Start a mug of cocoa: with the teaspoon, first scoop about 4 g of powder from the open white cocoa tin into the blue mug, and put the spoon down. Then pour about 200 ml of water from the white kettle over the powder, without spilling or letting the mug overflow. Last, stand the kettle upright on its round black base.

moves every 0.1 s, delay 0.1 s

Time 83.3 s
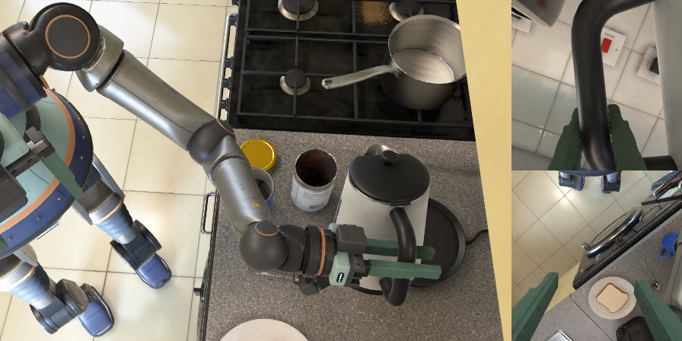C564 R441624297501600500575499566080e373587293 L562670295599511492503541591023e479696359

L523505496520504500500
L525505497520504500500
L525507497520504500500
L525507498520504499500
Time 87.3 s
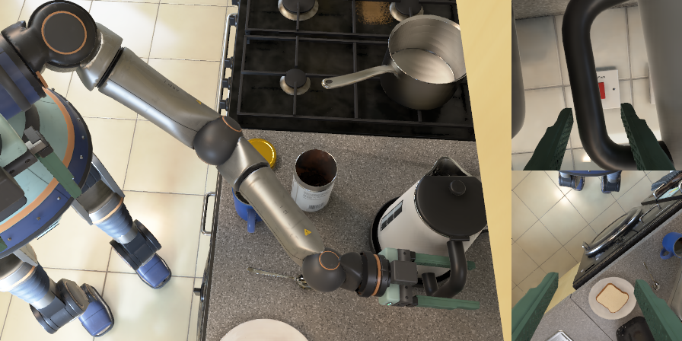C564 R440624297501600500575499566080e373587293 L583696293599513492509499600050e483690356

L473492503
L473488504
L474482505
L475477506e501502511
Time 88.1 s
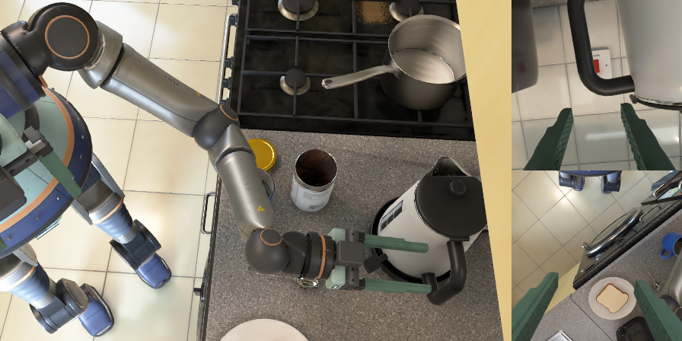C564 R440624297501600500575499566080e373587293 L561682297599513492509499600050e481697366

L496494501
hold
hold
hold
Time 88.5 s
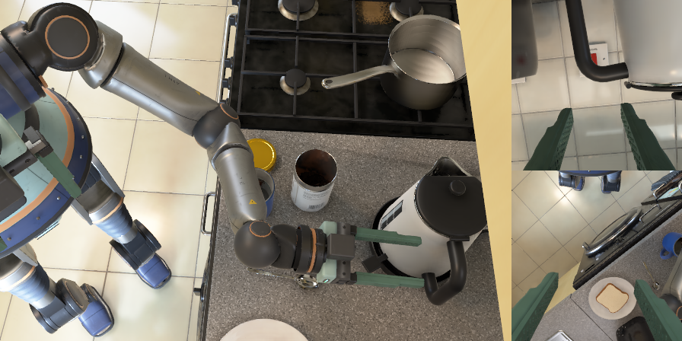C564 R440624297501600500575499566080e373587293 L559679298599513492508499600050e481697367

hold
hold
L500501499
L501501499
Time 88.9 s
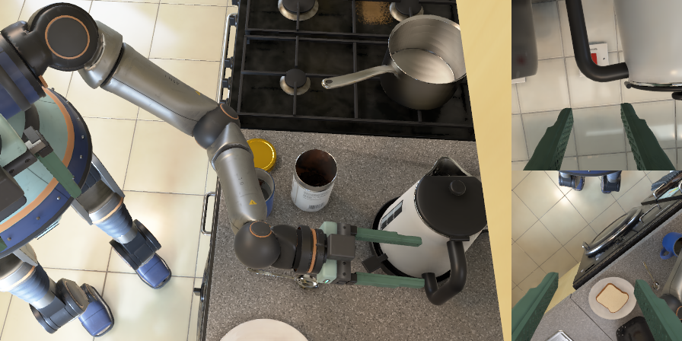C564 R440624297501600500575499566080e373587293 L559679298599513492508499600050e481697366

hold
hold
hold
hold
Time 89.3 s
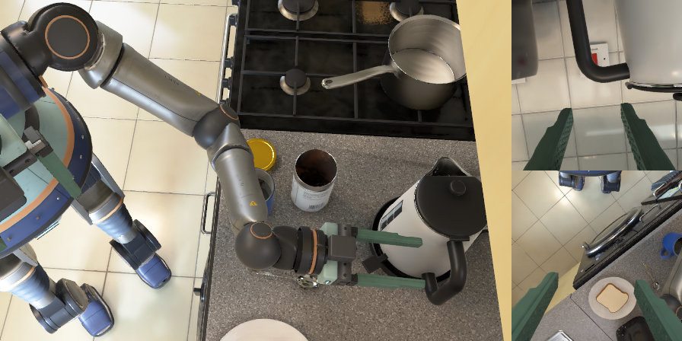C564 R440624297501600500575499566080e373587293 L559679297599513492508499600050e481696366

hold
hold
hold
hold
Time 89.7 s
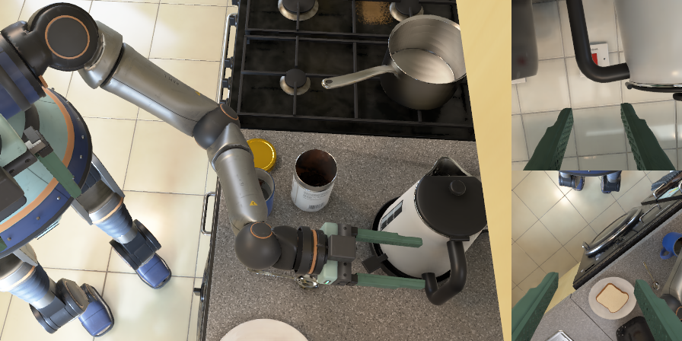C564 R440624297501600500575499566080e373587293 L559679297599513492508499600050e481696366

hold
hold
hold
hold
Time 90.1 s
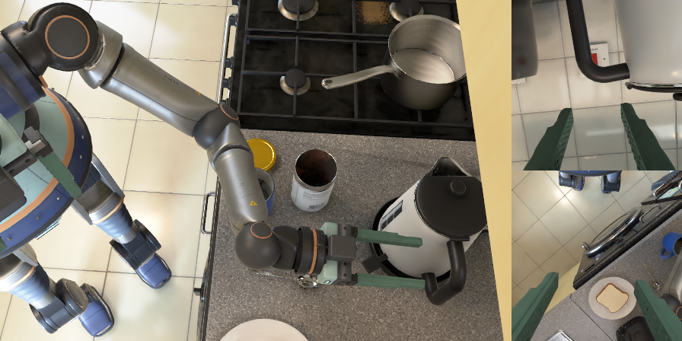C564 R440624297501600500575499566080e373587293 L559679297599513492508499600050e481697366

hold
hold
hold
hold
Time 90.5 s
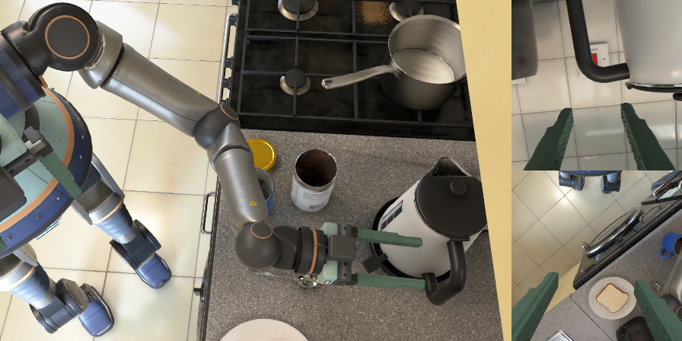C564 R440624297501600500575499566080e373587293 L559679297599513492508499600050e481697366

done
